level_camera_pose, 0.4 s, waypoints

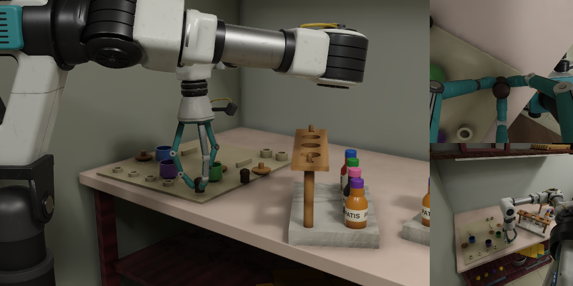R -46 430 1246, 2 100 -6, -65 -3 -76, 16, tips 0 -14 199, 12 7 199, -12 8 199. Base. Camera 467, -1 26 97, 100 3 0
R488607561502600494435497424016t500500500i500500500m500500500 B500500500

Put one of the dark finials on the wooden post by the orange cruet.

R495594554501600494422498438016t500522492i472485487m528482486
